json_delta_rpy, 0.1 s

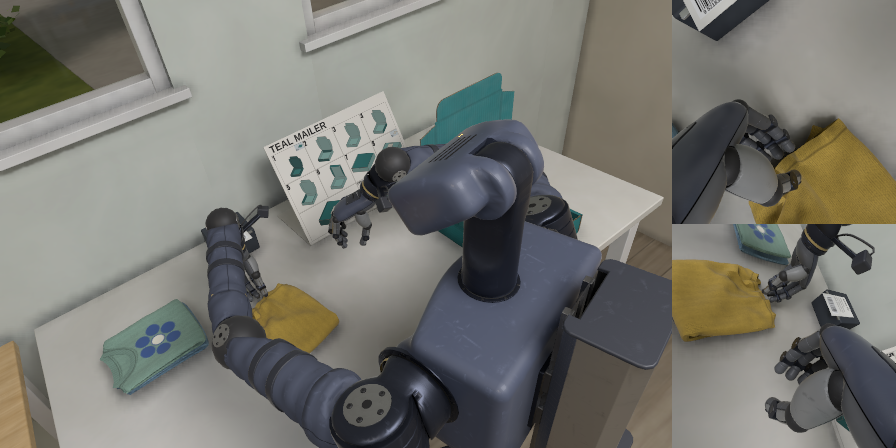R 463 -156 149, 0 1 -100, 80 60 0, 28, tips 15 25 125, 21 68 126, 4 69 125, -13 69 122, -28 71 110. L 620 31 47, -57 4 -82, -81 12 57, 20, tips 15 -29 124, 22 -64 126, 4 -65 125, -13 -67 122, -28 -67 110. Base. Camera -150 427 902, 58 -51 -63, -74 -66 -14

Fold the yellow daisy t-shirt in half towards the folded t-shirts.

{"left": {"position": {"x": 1.0, "y": 0.1, "z": 0.3}, "grip": 0.30, "thumb": {"thumb_x": -0.4, "thumb_y": -2.8, "thumb_z": 0.6}, "index": {"index_x": -0.4, "index_y": 1.7, "index_z": 0.4}, "little": {"little_x": 0.6, "little_y": -1.9, "little_z": -0.3}}}
